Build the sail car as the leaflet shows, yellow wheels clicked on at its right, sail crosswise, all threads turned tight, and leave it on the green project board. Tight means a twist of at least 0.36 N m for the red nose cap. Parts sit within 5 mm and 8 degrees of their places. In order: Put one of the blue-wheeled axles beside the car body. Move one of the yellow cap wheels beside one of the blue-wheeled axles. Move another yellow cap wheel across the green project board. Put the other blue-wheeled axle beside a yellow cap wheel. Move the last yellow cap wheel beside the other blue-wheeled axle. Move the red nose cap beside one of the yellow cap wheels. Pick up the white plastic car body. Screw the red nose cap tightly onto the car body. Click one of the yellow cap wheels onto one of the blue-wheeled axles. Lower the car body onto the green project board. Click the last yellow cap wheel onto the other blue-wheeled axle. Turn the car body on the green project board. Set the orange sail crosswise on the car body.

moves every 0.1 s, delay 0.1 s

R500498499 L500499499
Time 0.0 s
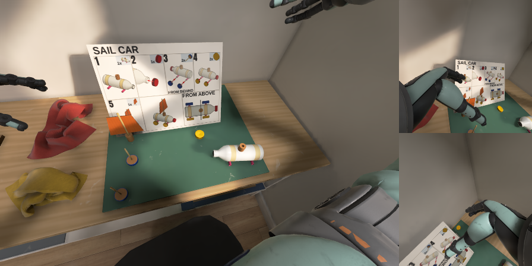C555 R545522343433556549571531563081t513490603i518589604m503590605e618527286 L431552294582553522526500403081t513510603i518411604m503411605e373561201 E474544

E510500
E536499
R501499498 E569497
E598496
E611496
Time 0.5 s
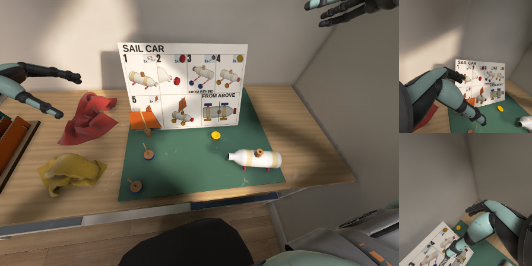C556 R577522325450555566586531539081t513490603i518589604m503590605e630527249 L454552311585553497497500400081t513510603i518411604m503411605e371561238 E492543

E606496
E581497
hold
hold
hold
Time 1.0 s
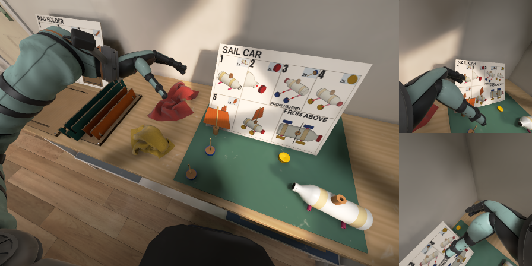C556 R605522294474556579595531509081t513490603i518589604m503590605e631527205 L484552321580553470465500406081t513510603i518411604m503411605e382562279 E511542

hold
hold
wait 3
R498499500501499502500
R494501502502498505500
R490504504502497509500
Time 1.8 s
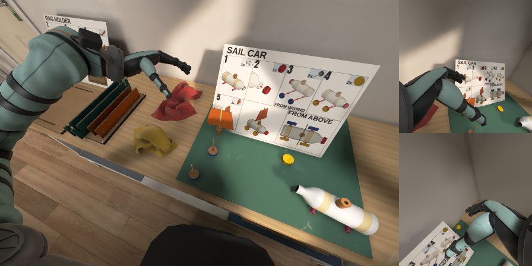C556 R604522295471553580593535510081t513490603i518589604m503590605e631527204 L485552321579553469464500407081t513510603i518411604m503411605e383562280 E511542

R484506505503496514500
R479506506504495520500
R473506507505493526500
R467505507505493532500
R461502506504493540500
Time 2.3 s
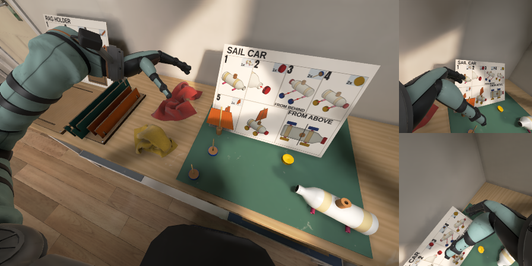C556 R592526298449534579574564521081t513490603i518589604m503590605e632532205 L485552321579553469464500407081t513510603i518411604m503411605e383562280 E511542

R457497504502493548500e503515502
R456490502499494554500e503515503
R458483499495494561500e502517506
R463475498490494568500e503522509
R473469499484495573500e502522512
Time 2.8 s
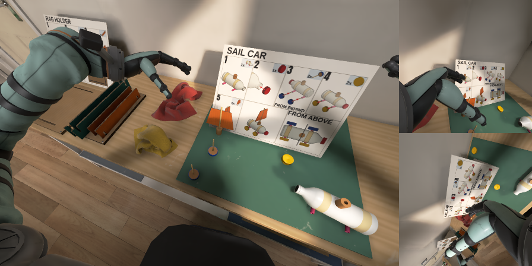C556 R569519300437474574485597520081t513490603i518589604m503590605e633541208 L485552321579553469464500407081t513510603i518411604m503411605e383562280 E511542

R484467502478494577500e501521513
R495470506472493579500e501524515
R506476512467492580500e500525518
R515487520464492580500
R520501526461492579500
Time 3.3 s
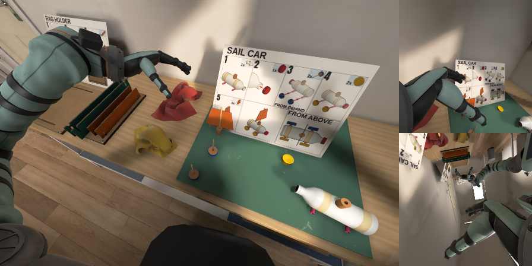C556 R568504307493468594404477485081t513490603i518589604m503590605e634551215 L485552321579553469464500407081t513510603i518411604m503411605e383562280 E511542

R519516530459492576500
R515532531458494572500e496518522
R508545529457497566500e495514522
R500554523457500560500e494513522
R493560516458502552500e494510520
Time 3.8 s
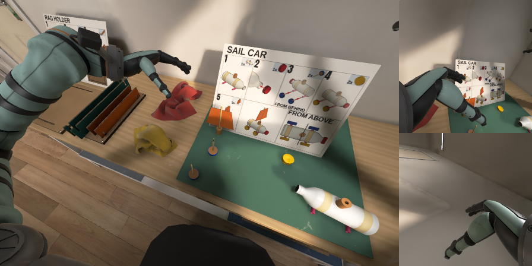C556 R574522322484532593488406531081t513490603i518589604m503590605e631560226 L484552321579553469464500407081t513510603i518411604m503411605e383561280 E511542

R487562508459505544500e494508520
R483559500461507536500e494507521
R482554494465507528500e494505519
R483547490469507521500e494503516
R485539487473507515500e494502515
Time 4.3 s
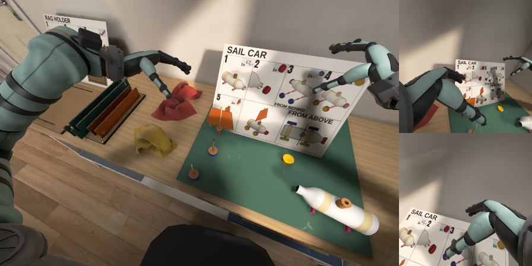C556 R566556323455567559547462579081t513490603i518589604m503590605e628564236 L484552321579553469464500407081t513510603i518411604m503411605e383561280 E511542

R487531485478506511500e495502513 L500498498
R489523487482504507500e496502511
R492515490487503504500e496500509
R496509493492502502500e498500505
R498504496
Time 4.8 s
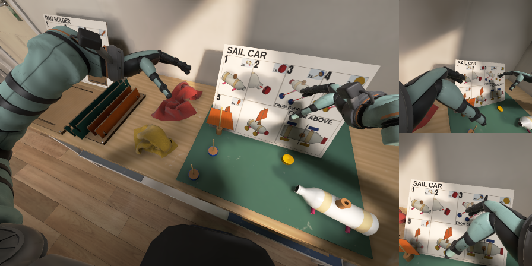C556 R559571316448576538558499581081t513490603i518589604m503590605e626565240 L485552321579553469464500407081t513510603i518411604m503411605e383562280 E511542

R500499498499500500500
R500498499
hold
hold
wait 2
R500497498
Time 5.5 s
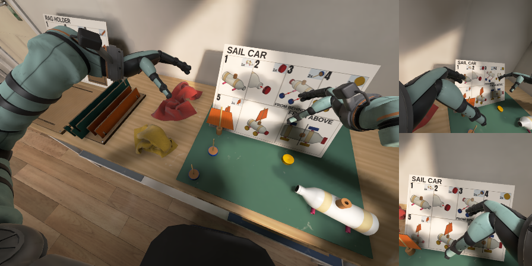C556 R559571316448577537558500581081t513490603i518589604m503590605e626565241 L485552321579553469464500407081t513510603i518411604m503411605e383561280 E511542

hold
hold
R501499498m500499500 L500500499t500499500
R505506496500498500500t500506501i500494501m500494500 L502508499501501501500t500494501i500506501m500506500
R509515493500495500500t500511501i500489501m500488500 L505518498502503503500t500489501i500511501m500512500
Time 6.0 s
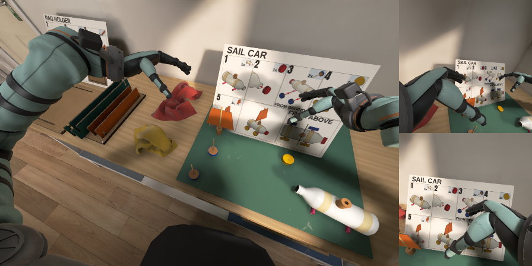C556 R561573315447577536556500583081t513492604i518586605m503586605e627565239 L485555321578554469463500407081t513507604i518415605m503413605e383562280 E511542

R516529489500490499500t500512501i500488501m500488500 L510532497503506505500t500486501i500512501m500512500
R523540486499487498500t500511500i500490500m500488500 L513545497505508507500t500489500i500510500m500511500
R527546483499485498500t500513501i500493501m500496500 L515553497505509509500t500487501i500507501m500504500
R527549482500484499500t500501500i500499500e501512451 L515556497505509509500t500499500i500500499e518531503
R526548483500484499500t500506500i500498500m500498500e499508461 L515557496506510509500t500494500i500502500m500502500e520532502
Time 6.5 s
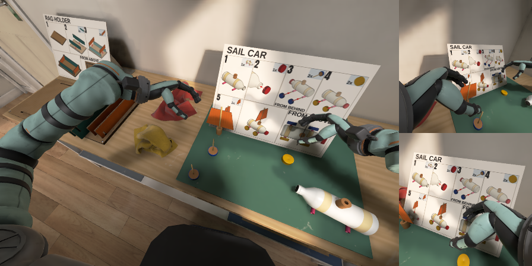C556 R572594308442578522535500594054t513508605i518573606m503575605e629572214 L491579320566565463450501413053t513492605i518427606m504425605e389576282 E511542

R524544484499486498500t501521497i500486499m500491499e499502472 L515557497506510509500t501479496i500513499m500508499e520528501
R518533487500489498500t500499500i500501500m500498500e500499484 L515554497506509509500t500502500i500501500m500502500e520525501
R511521492500493499500i500502500 L513550497505508508500
R505510496 L509538497504506506500
R501501498500499499500 L506523498503504504500m500499500
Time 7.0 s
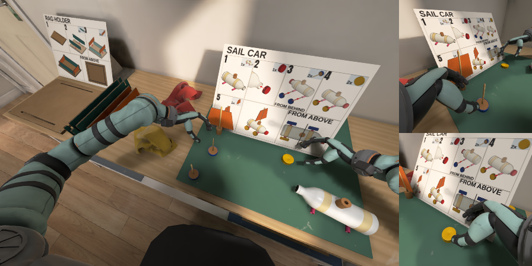C556 R580611302440579512519500598053t513507605i518572606m503572605e629572205 L499609319548578460436501424053t513493605i518428605m503427605e399588281 E511542

L502511499
L500502499
hold
L499498499500500501500
hold
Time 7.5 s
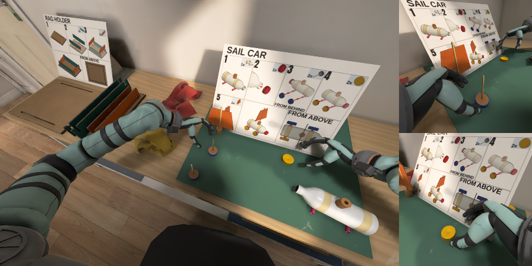C556 R580611302441580512519500598054t513506605i518572606m503573605e629572205 L499611318546579460435500424054t513494605i518427605m503427605e400589282 E511542

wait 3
R499499499
L499497499
hold
R499498499
hold
hold
Ri500501500m500499500
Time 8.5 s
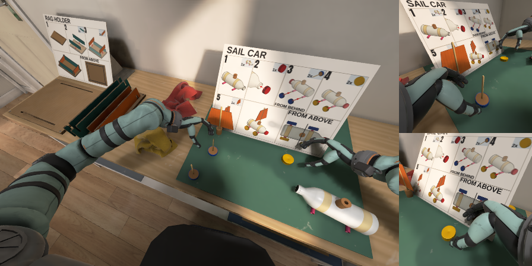C556 R580611302441580512519500598054t513506605i518573606m503573605e629572205 L499611318546579460435500424054t513494605i518427605m503427605e400589282 E511542

Rt500496500i499505500m500491498
Rt500490500i497511500m501472483
Rt500486499i496514499m501467467
Rt500487498i496511498m501475464
Rm500491475
Rm501497488
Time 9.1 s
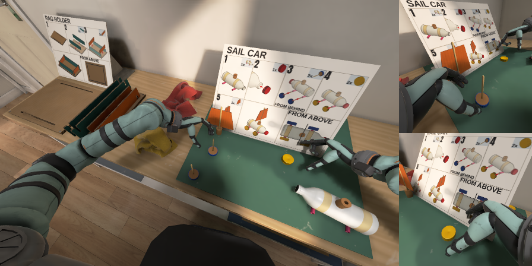C556 R580611302441580512519500598059t513491604i513588604m505538568e629572205 L499611318546579460435500424054t513494605i518427605m503427605e400589282 E511542

Rm501499494
hold
Lm500501500
Lt500504500i499495501m500509498
Lt500510500i497489500m500528483
Lt500514499i496486499m501533467
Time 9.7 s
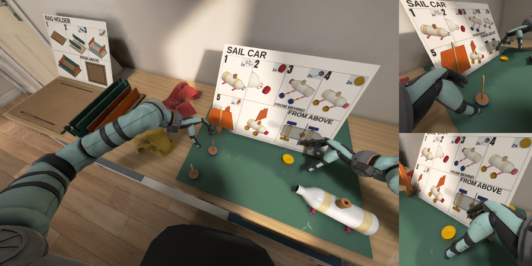C556 R580611302441580512519500598061t513489603i513589604m506537562e629572205 L499611318546579460435500424055t513496605i517424606m503432604e400589282 E511542

Lt500513498i496489498m502525464
hold
hold
Lm500501495
Lm500500496
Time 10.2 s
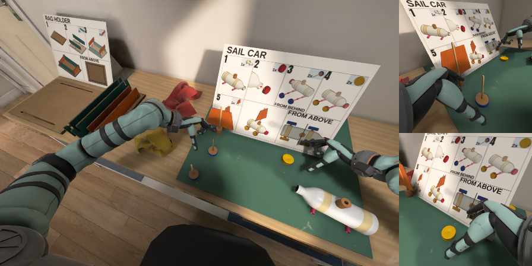C556 R580611302441580512519500598061t513489603i513589604m506537562e629572205 L499611318546579460435500424060t513511603i513412604m505463565e400589282 E511542

R499499499t500505501i500495501 L500499499t500495501i500506501m500500497
R498501499t500511501i500489501 L501500498t500489501i500511501
R496503500t500513501i500489501 L502503497t500488501i500512501
R495505500t500510501i500491501 L503506496t500488500i500509499
R494507500t500514501i500487501m500500499 L504507496t500494501i500501500
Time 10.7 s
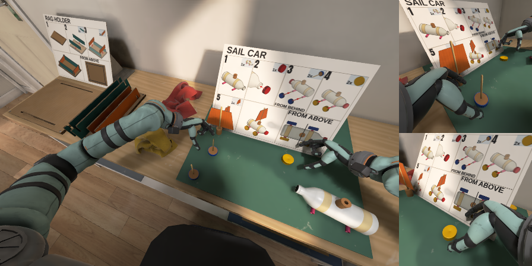C556 R579613302441580512519500598043t513501605i513577605m506537562e629574205 L500612318546579460435500424042t513498605i513425606m505463563e401590281 E511542

R493508500t500502500i500498500m499500500 L504508495t501476499i501520499m500500498
R493508501t500506500i500495500 L504509495t500496500i500503500m500500499
R493508501t502525496i502477496m500500498 L504508495t501480497i501520497m500500498
R493508500t500500499i500499500m501500500 L505508495t499505499i499496499m500500501
R493507500500499500500t500494500i500506500 L505508495501500499500t500509500i500492500
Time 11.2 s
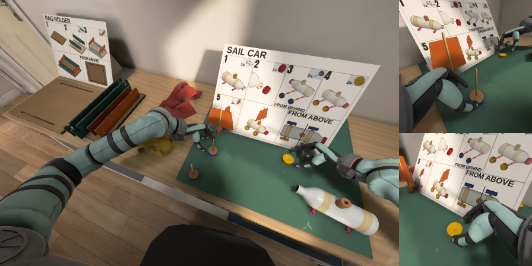C556 R575618303441580511519500598014t514520604i514558605m505537561e626580206 L503618315546579460435500424016t513481604i513441605m505463561e403594280 E511542

R493508501i499515500m500500501 L505508495i499487501
R493508501500500500500 L504508495
R494506500 L504507496
R495504499 L503504497
R497502499 L501501498
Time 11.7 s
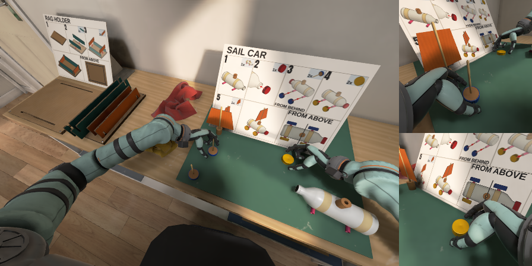C556 R572623303441580511518500598036t513506605i513573605m505537562e624584207 L505622314547579460435501424036t513494605i513428606m505463562e405597278 E511542

L500500498
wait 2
Rt499500499
Rt500503499i500494500 Lt500495500i500503500
hold
Rt500505500i500494500 Li500504500
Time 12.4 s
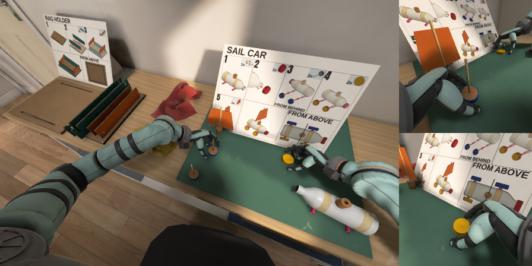C556 R572623303441580511518500598034t513507604i513570605m505537562e624585208 L506623313547579460435501424034t513492605i513429606m505463562e405597278 E511542

Rt499505500i499495500 Lt499496500i500504500
Rt499505500i500495500 Lt499496500i500504500
Rt499504500 Lt500496500i500505500
Rt499504500i500496500 Lt500496500i500505500
Rt500504500i500496500 Lt500496500i500506500
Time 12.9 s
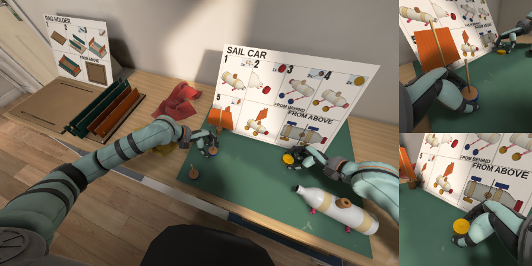C556 R572623303441580511518500598024t513513604i513563605m505537562e624585208 L506623313547579460435501424024t513486605i513436606m505463562e405597278 E511542

Rt500504500i500496500 Lt500496500i500506500
Rt500504500i500496500 Lt500499500
Rt500506499i501494499 Lt500493499i501508498m500500499
Rt500514498i501487497m500500497 Lt501485497i502515496m500500497
Lt501478494i503520493
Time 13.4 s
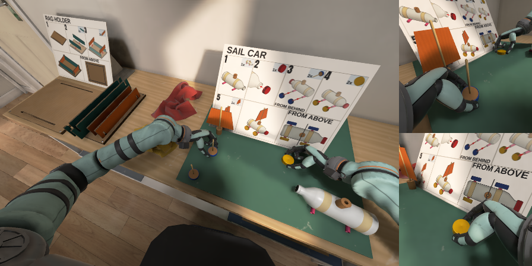C556 R572623303441580511518500598020t513515604i513560605m505537561e624585208 L506623313547579460435501424020t513485605i513440605m505463561e405597278 E511542

Rt500508499i501492499 Li502519494m500500497
Rm500500497 Lt500484497i501514497m500500497
Lt501490498i501510498
Rm500500497 Lm500500497
hold
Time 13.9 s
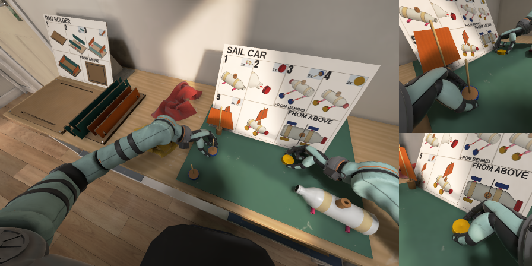C556 R572623303441580511518500598020t513516604i513561605m505537557e624585208 L506623313547579460435501424020t513484604i513440605m505463557e405597278 E511542

Rm500500498 Lm500500498
R499497500 Lm500500498
R499493500m500500498
R495489500500501500500
R487487502500502500500 Lm500499498
R474488506500504500500m500501499
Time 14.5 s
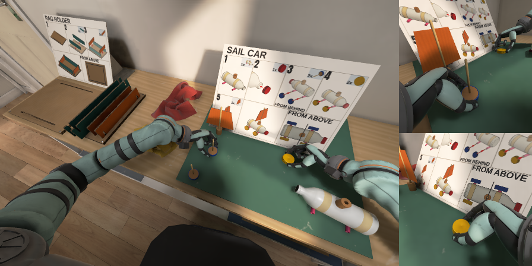C556 R571620304441580511519500598020t513516604i513561605m505537554e624585209 L505623313547579460435501424020t513484604i513440605m505463554e405597278 E511542

R461491509500506500500
R453495511500508500500t500508499i500491498m500501499
R448497512500509500500t501511498i501489497
R446497513500509500500t501513498i502487497
R446498513501508500500t501515497i502485496
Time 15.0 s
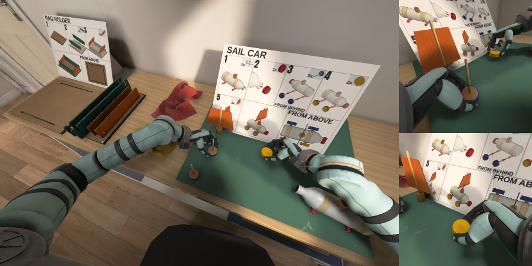C556 R544617311443580520534501594021t513516604i513560605m505538553e607604224 L506623313547579460435501424021t513484604i513440605m505462553e405597278 E511542

R452501511501507500500t501517496i502484495
R462504507500506499500t501519495i502482494
R474507504500504499500i502482495 L500498499
R487509502500502500500t501513498i501488498
R496509500t500507499i500494499
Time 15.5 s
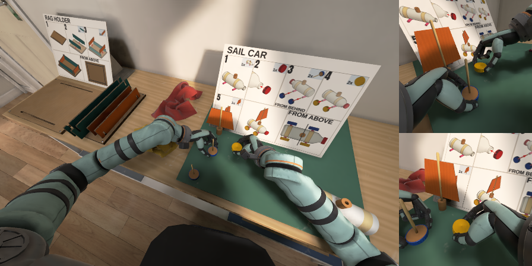C556 R527621315446580525543500591020t513516604i513560605m505538553e589614232 L506623313547579460435501424021t513484604i513440605m505462552e405597278 E511542

R499505499i501493499
R500502499
hold
hold
hold
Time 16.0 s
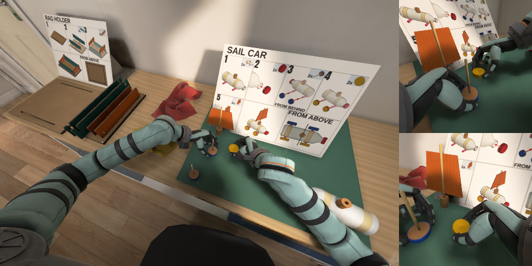C556 R526623315445580525543500590021t513516604i513560605m505538553e588614231 L506623313547579460435501424021t513484604i513440605m505462552e405597278 E511542

hold
R501499499
hold
R501499500
hold
Rt501509499i501491498
Rt500508499i500492498
Rt500504499i500496499
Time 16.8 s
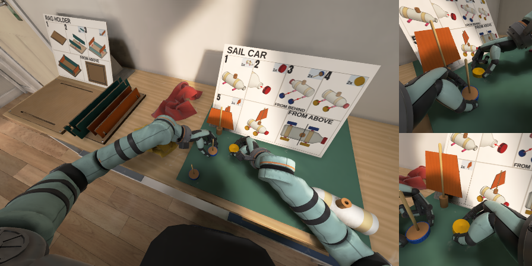C556 R527623315445580525543501590021t513515604i513560605m505538553e589614231 L506623313547579460435501424021t513484604i513440605m505462552e405597278 E511542

Rt500501500i500501500
Rt500499500
Rt500499500i500502500
Rt500498500i500502500
R500499499t500497500i500503500
Rt499491500i500511500m500499503
Rt499489500i500513500m500500505
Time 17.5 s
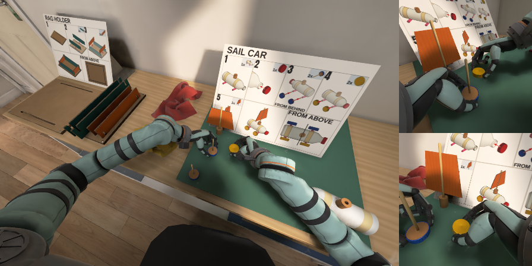C556 R527623315445580525543500590025t514512604i513563605m505538553e589614231 L506623313547579460435501424021t513484604i513440605m505462552e405597278 E511542

Rt499489500i500513500m500500505
Ri499509499m500500505
Ri500501500m500499504
Rt500504500i500495500m500499504
Rt500514500i501485501m500500501
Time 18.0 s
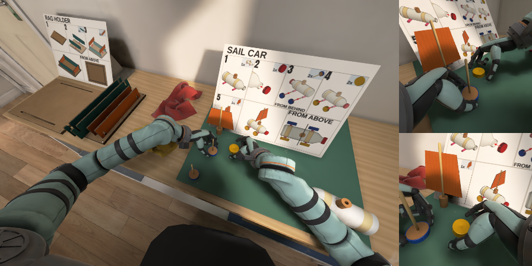C556 R527623315445580525543501590043t513501605i513577605m505537560e588614231 L506623313547579460435501424021t513484604i513440605m505462552e405597278 E511542

Rt501523499i501479499m500500497
Rt500523498i501479498m500500497
Rt500511498i500491498m500500497
Rt499490500i499512500m500500504
Rt498486500i499515500m500500504
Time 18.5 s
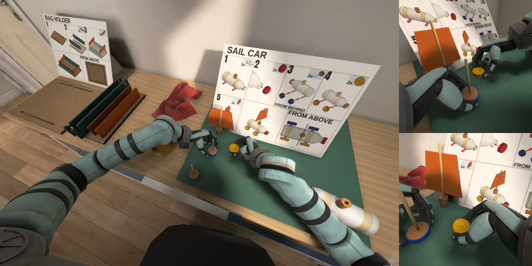C556 R527623315445580525543501590021t514516604i513563605m505537559e589614231 L506623313547579460435501424021t513484604i513440605m505462552e405597278 E511542

Rt498485500i499516500 L500496499
Rt498489499i499511499 L500492499
R502497498t499493499 L501483496
R505492497t499496499i500499500 L503471490
R511486494500501502500t500502500i500495501 L504461482t502489498i501511498e499489509
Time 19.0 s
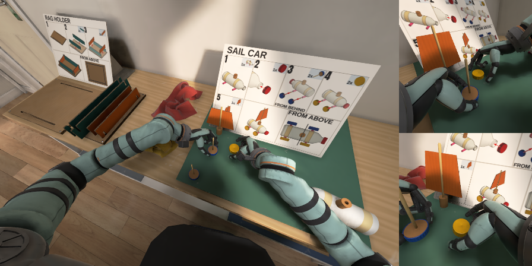C556 R527622315445580525543501591045t512500604i512579605m505537562e589614230 L506617312547579460435501424021t513484604i513440605m505462552e404594280 E511542

R518480490500502504500t500505501i500494501 L506454475t502487498i501513497e500487512
R529478486500504510500t501506501 L508450471t502484497i502515496e503483517
R540481482500506517500 L511450469499500500500t501482496i502517495
R548484479498508522500 L519457470t501481496i502519495
R553487479496509523500 L529468474t501479495i502521494
